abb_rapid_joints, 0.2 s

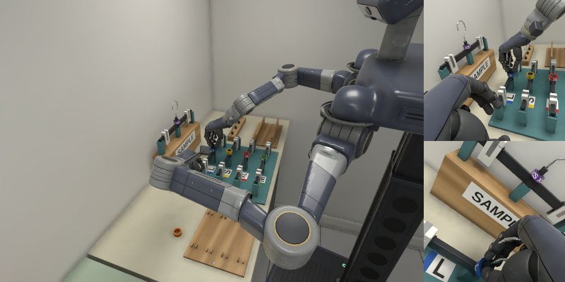R joints 11 84 -98 81 45 -64 73, 573 44 112, 8 1 -100, 98 20 8, 8, tips 15 33 124, 21 57 126, 4 56 125, -13 50 122, -27 52 109. L joints 79 75 -82 78 130 -77 -41, 452 308 193, -18 -52 -83, -74 63 -23, 38, tips 15 -20 124, 24 -73 125, 6 -73 126, -10 -40 66, -22 -39 59. Torso joints 585. Base. Camera 66 819 698, 47 -71 -52, -84 -53 -3
T_ROB_R: MoveAbsJ [10.6,83.8,-98.0,81.1,45.0,-63.6,72.7], vmax, fine, tool0;
T_ROB_R: g_MoveTo 7.8;
T_ROB_R: Set_thumb [15.1,33.5,124.3];
T_ROB_R: Set_index [21.1,56.8,126.3];
T_ROB_R: Set_middle [4.4,55.8,125.2];
T_ROB_R: Set_ring [-12.7,49.6,121.7];
T_ROB_R: Set_little [-27.4,51.6,108.8];
T_ROB_L: MoveAbsJ [79.5,74.9,-82.0,78.2,129.6,-77.5,-40.7], vmax, fine, tool0;
T_ROB_L: g_MoveTo 37.9;
T_ROB_L: Set_thumb [15.2,-20.4,124.1];
T_ROB_L: Set_index [23.8,-73.4,125.4];
T_ROB_L: Set_middle [6.2,-73.2,125.6];
T_ROB_L: Set_ring [-10.1,-40.2,66.2];
T_ROB_L: Set_little [-21.6,-39.4,59.5];
Set_torso [584.8];
Set_base [0.0,0.0,0.0];

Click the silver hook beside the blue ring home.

T_ROB_R: g_MoveTo 14.6;
T_ROB_R: Set_thumb [15.1,29.5,124.3];
T_ROB_R: Set_index [21.1,60.8,126.3];
T_ROB_R: Set_middle [4.4,60.8,125.2];
T_ROB_R: Set_ring [-12.6,54.6,121.7];
T_ROB_R: Set_little [-27.4,56.6,108.8];
T_ROB_L: g_MoveTo 38.1;
T_ROB_L: Set_thumb [14.5,-20.5,124.1];
T_ROB_L: Set_index [23.8,-74.0,125.2];
T_ROB_L: Set_ring [-10.1,-40.2,66.1];
T_ROB_L: Set_little [-21.0,-39.5,59.0];
